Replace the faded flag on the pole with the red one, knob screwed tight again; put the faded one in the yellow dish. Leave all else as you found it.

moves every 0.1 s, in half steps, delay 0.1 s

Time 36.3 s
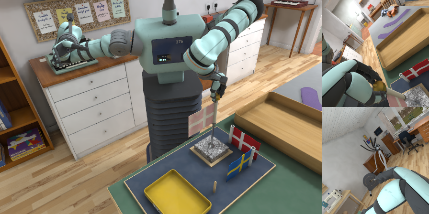C535 R424559412576509436435511424081t513490603i518589604m503590605e370594507 L540601406500600500452500412018t513477604i520446605m505446606e570541442

L504498502498394501500
L504498502500394500500
L504498502500394500500
L504498502498394501500
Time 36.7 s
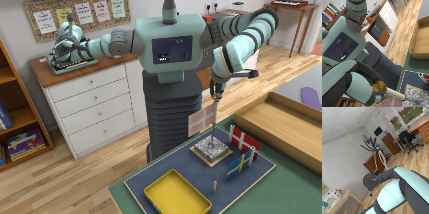C535 R424560412576509436436512424081t513490603i518589604m503590605e370594508 L540601406501600500530500405018t513477604i520446605m505446606e587553441

L504498502498394501500
L504498502498392501500
L502498503498392501500
L502498503498392501500
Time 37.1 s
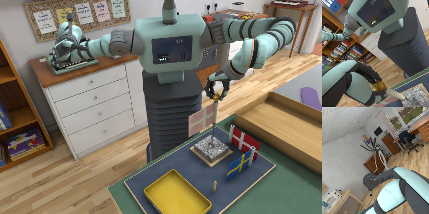C535 R424560412576509436436511424081t513490603i518589604m503590605e370594508 L540601406501600501590499456018t513476604i520446605m505446606e606560449

L504498502497396502500
L502498503497410502500m500510495
L502498503498428501500e530480535
L501498502498460501500
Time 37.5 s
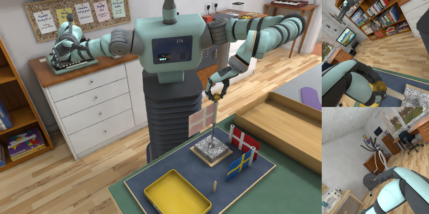C535 R424560412576509436436511424081t513490603i518589604m503590605e370594508 L540601406500600501597500523018t513476604i520446605m505446605e617559458

hold
hold
L502496503497500500500
hold
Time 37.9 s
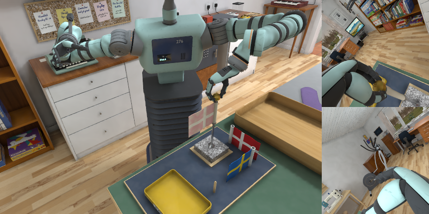C535 R424560412576509436435511424081t513490603i518589604m503590605e370594507 L540601406500600500596500528018t513476604i520446605m505446605e617558459

hold
R516504501498492504500t500502501i500498501m500497500 Lt500488497i499505499m500507497
R528512497499486508500t500508501i500492501m500492500 L502496503500502500500t500496499i500502499m500503499
R532516497498482511500t500511501i500489501m500488500 L502496503500504500500t500501500i500499500m500499500
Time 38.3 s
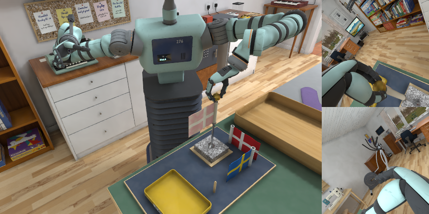C535 R427561411579511440439509421081t513492604i518586605m503587605e370594507 L540601406500600500596500528018t513477604i520446605m505446605e617558459

R537518496498478511500t500512500i500488500m500488500 L502496503500508500500t500501500i500499500m500499500
R547524494498474514500t500512500i500489500m500488500 L502496503500524500500t500502500i500498500m500498500
R555530491498470518500t500512500i500489500m500488500 L501498502500542500500t500502500i500498500m500498500
R556532489498466518500t500503500i500499500m500498500 L503500500500570500500t500505500i500496500m500495500
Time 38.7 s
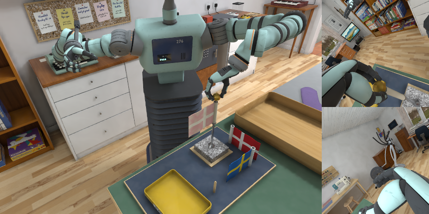C535 R437567410588520456455502411052t513507604i518571606m503572605e369591503 L540601406500600500599500510023t513479604i520443605m505443606e615559457

R559532490497466520500t500507500i500497500m500499500 L501500502500594500500t500504500i500496500
R559532490497466520500t500502500i500498500m500498500 L501498502500604500500
R559532490498466518500t500504500i500495500m500495500 L500496503500606500500t500501500
R560532491498466518500t500503500i500495500m500495500 L500496503499606498500
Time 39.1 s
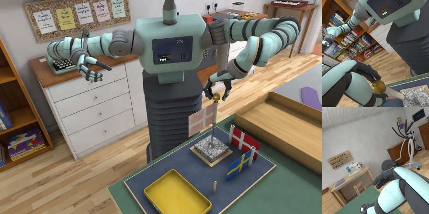C535 R450576407592532479480496402044t513511605i518568606m503569605e369581495 L540601406500600501580501440030t513482604i520440605m505439606e602559446

R560532491497466520500i500498500m500499500 L500496503499604498500
R554528493497470517500t500509499i500494499m500497499 L501496504500594500500
R544522493499474516500t500501500i500498500m500499500 L502496503499582498500i500499500
R541520493499476516500i500500499e515488442 L502498503499582498500
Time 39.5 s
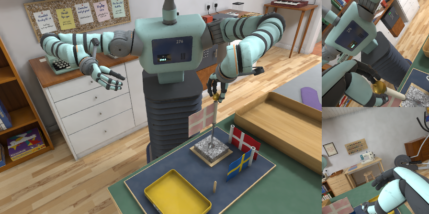C535 R462583405590543500503494400034t513517604i518563605m504565605e372569483 L540601406499600501522501402031t513483604i520439605m505439606e585552440

R551524493497472517500i500502500m500499500e514538426 L502498503499592498500
R560530491498468518500 L501496502497602500500
R563532492497466520500 L501496502497606500500
R565534491497466520500 L502498503499606498500
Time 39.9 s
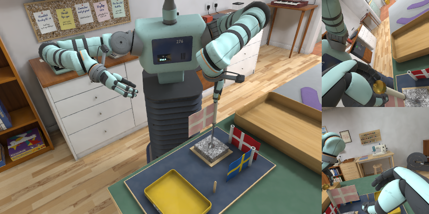C535 R473591403581555519527494404038t513514605i518565605m504565605e377580466 L540601406500600500450500413031t513483604i520439605m505439606e572542441

R566532492497466520500 L505496504500606500500
R566530492497468520500 L505496504500606500500
R561528493497470520500 L503496505500606500500
R551524496499474516500 L502496503500606500500
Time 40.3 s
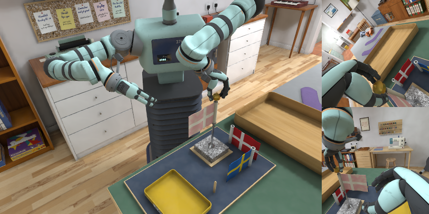C535 R486599402565566537551498414038t513514605i518565605m504564605e388587449 L540601406500600500403500476031t513483604i520439605m505439606e570533446

R535516497498482511500 L500498503500604500500
R522508499497490507500 L500498503500604500500
L501496504498604501500
L501496504500604503500
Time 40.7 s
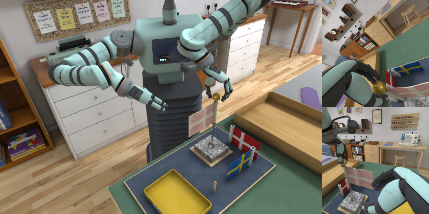C535 R491602401558570543559500419038t513514605i518565605m504564605e393588443 L540601406501600500416500554031t513483604i520439605m505439606e581528452

L502496503501604502500e589514528
L504498502500604500500
L503498500498604501500
L501498502501598502500
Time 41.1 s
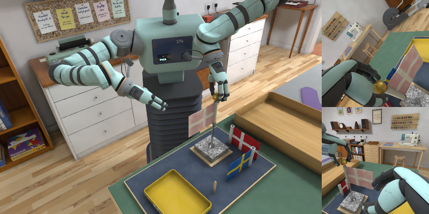C535 R491602401558570542559500419038t513514605i518565605m504564605e393588443 L540601406501600500480500598031t513483604i520439605m505439606e600532459

L504498502501586502500
L503496500500564503500
L503496500500532503500
L500498500501510502500
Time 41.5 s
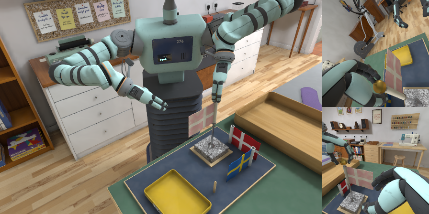C535 R492602401558570542559500419038t513514605i518565605m504564605e393588443 L540601406500600499528501596031t513483604i520439605m505439606e611538464

hold
hold
hold
hold
R502496503
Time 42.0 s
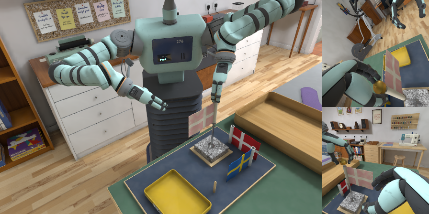C535 R491602401558570542559500419038t513514605i518565605m504564605e393588443 L540601406500600500529500596031t513483604i520439605m505439606e611538464

R502494503
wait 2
Lt500499500i500501500m500502500
Lt500495500i500505500m500506500
L502498503500498500500
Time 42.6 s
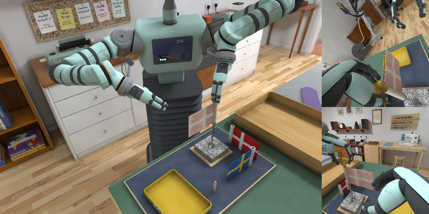C535 R492601401558570542559500419038t513514605i518565605m504564605e393588443 L540601406500600500529500596030t513482604i520439605m505440606e611538464

Li500505500m500506500
L500496503500498500500t500496500i500505500m500506499
L500496503500494500500t500496500i499500500m500504499
L500496503500482500500t500501500i499501500m500501499
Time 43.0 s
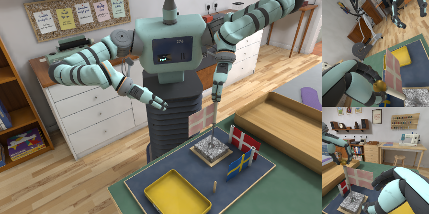C535 R492601401558570542559500419038t513514605i518565605m504564605e393588443 L540601406500600500527500596020t513478604i521444606m505446606e610538464

L501498504500464500500t501495499i499503499m500503499
L500498503500434500500t501489496i499507498m500506497
L500496503500408500500t502484496i499509498m500509497
L498496501499396498500t501486496i499508498
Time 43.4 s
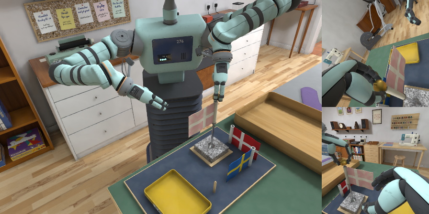C535 R492601401558570542559500419038t513514605i518565605m504564605e393588443 L541601406499600501489499599018t513476604i520445605m505447605e601533459

L498496501499394498500t502485496i499508498
L498496501499394498500
L501496502499392498500
L501498502500392500500
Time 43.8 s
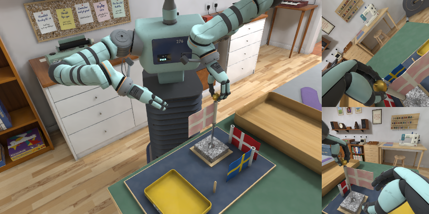C535 R491601401558570542559500419038t513514605i518565605m504564605e393588443 L540601406500600500421500562017t512477604i520446605m505448605e582530451

L501498502500392500500
L501496502500392500500
L501498502500394500500
L501498502500394500500
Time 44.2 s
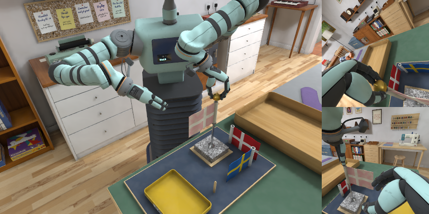C535 R491601401558570542559500419038t513514605i518565605m504564605e393588443 L540601406500600500401500485017t512476604i520446605m505448605e571534446

L501498502500392500500
L503498500500392500500
L504498502500394500500
L504498502501394502500
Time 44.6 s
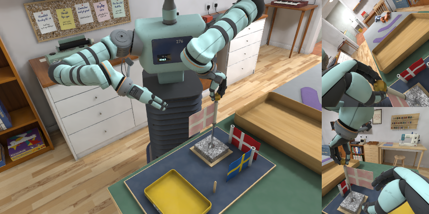C535 R491601401558570542559500419038t513514605i518565605m504564605e393587443 L540601406500600500442500418017t512476604i520446605m505448605e571542442

L504498502501392502500
L505498504498392501500
L505498504498392501500
L505498504500392503500
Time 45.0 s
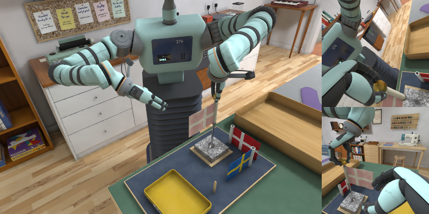C535 R491601401558570542559500419038t513514605i518565605m504564605e393587443 L540601406501600499519499402017t512476604i520446605m505448605e587553441

L504498502500394503500
L504498502501402502500
L504498502500412503500t504485495
L504496502500426503500
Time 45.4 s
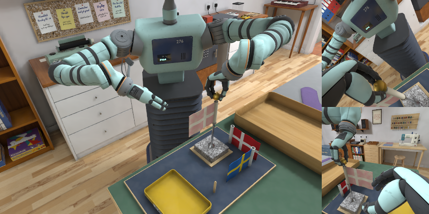C535 R491601401558570542559500419038t513514605i518565605m504564605e393588443 L540601406501600500581499441017t512476604i520446605m505448605e604560448

L502496503500438503500
L502496503500442503500
L502494503500444503500
L501494504498444501500
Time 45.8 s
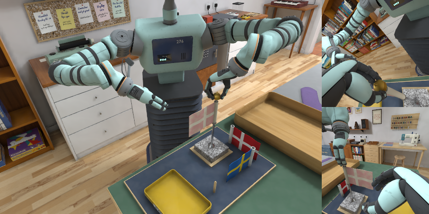C535 R492601401558570542559500419038t513514605i518565605m504564605e393588443 L540601406500600500599500485017t513476604i520445605m505448605e613561454

L501494504498446501500
L501492504498452501500
L500492503498462501500
L500494503501478502500
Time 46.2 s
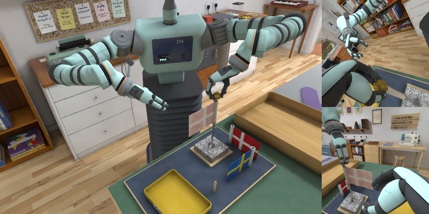C535 R492601401558570542559500419038t513514605i518565605m504564605e393588443 L540600406500600500598500522017t513476604i520445605m505448605e617558459

hold
hold
L501488504
L501478504497500500500
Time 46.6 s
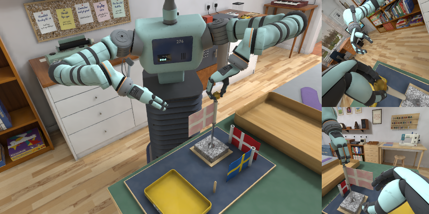C535 R492601401558570542559500419038t513514605i518565605m504564605e393588443 L540600406500600501596500528017t514476604i520445605m505448605e617558460

L507464507491500501500
L518454512486500505500t501486496
R508492501 L538448519479500508500
R522484499 L559444527471500511500
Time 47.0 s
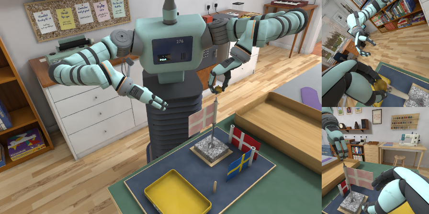C535 R492601401558570542559500419038t513514605i518565605m504564605e394587442 L543592407497600493596505528017t514476604i520445605m505448605e622556466

R538466498 L570446533468500510500
R551452496 L576450537468500510500
R566448492 L578454538468500513500
R578456489 L580458536468500513500t500485496
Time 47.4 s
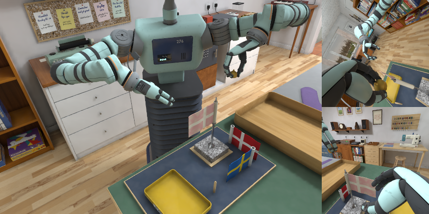C535 R501594399558570542559500419038t513514605i518565605m504564605e402584435 L558581413489594469595519525017t514476604i520445605m505448605e633555489

R585488488 L580458536468500510500
R583522490 L577460536468500510500
R570542492 L568462533470500509500
R554548496 L559466527474500509500
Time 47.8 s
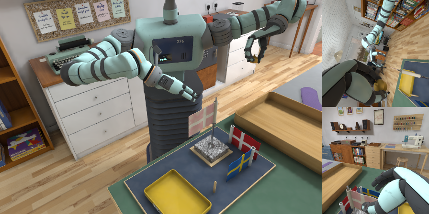C535 R519594397557570543559501419038t513514605i518565605m504564605e417585427 L576572420481582447592534519017t513476604i520445605m505448605e634551515

R534538500 L541474520482502506500
R520522503 L524482513490502503500
R507508503 L507490507496500501500
hold
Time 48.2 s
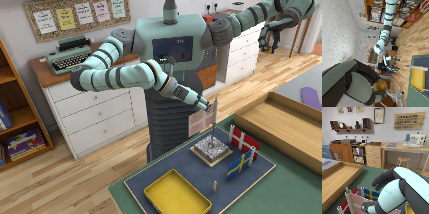C535 R526601396558570542559500419038t513514605i518565605m504564605e421588426 L584567423478574437591539514017t513476604i520445605m505448605e632550522

L497496502500500500500
hold
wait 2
L495498503t499485495
R494498502 L494498502
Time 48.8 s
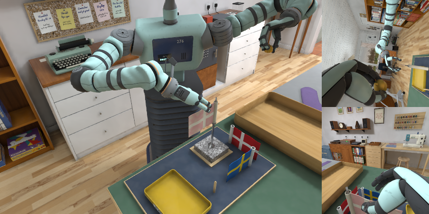C535 R527601396558570542559500419038t513514605i518565605m504564605e421588426 L584567423478574437591539514017t513476604i520445605m505448605e632550523

hold
hold
hold
R503504505t500505500i500496500m500496500
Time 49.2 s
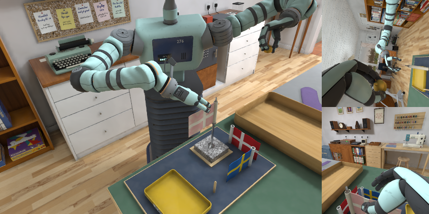C535 R526601396558570542559500419038t513514605i518565605m504564605e420588426 L583567423478574437591539514017t512476604i520445605m505448605e632550522

R509510509500498500500
R514518512t500505500i500496500m500496500 Lt502486496
R518522514t500505500i500496500m500496500
R518522514499498498500t500504500i500496500m500496500
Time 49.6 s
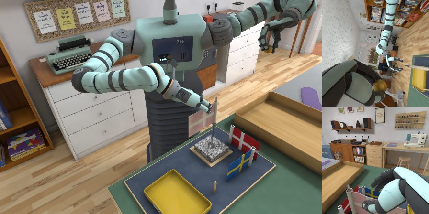C535 R529605398557570543560500420029t513519605i518561605m504560605e423590425 L583567423478574437591539514017t512476604i520445605m505448605e632550522

R516520516t500504500i500496500m500496500
R515518514t500504500i500496500m500496500
R513514515t500504500i500496500m500496500
R509510513t500504500i500496500m500496500
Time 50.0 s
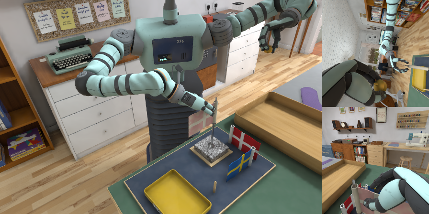C535 R533610400557570543560500420020t513523605i518556605m504556605e425593425 L583567423478574437591539514017t512476604i520445605m505448605e632550522

R507508510t500505500i500496500m500496500
Rt500505500i500496500m500496500
R500500503t500505500i500496500m500496500
Rt500505500i500496500m500495500
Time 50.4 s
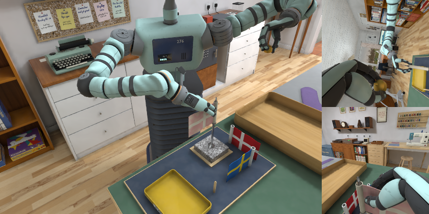C535 R534612402557570543560500420010t513529605i518551605m504551605e426594425 L584567423478574437591539514017t512476604i520445605m505448605e632550522

Rt500505500i500496500m500495500
Rt500505500i500495500m500495500
Rt500505500i500495500m500495500
Rt500500499i500495500m500500499
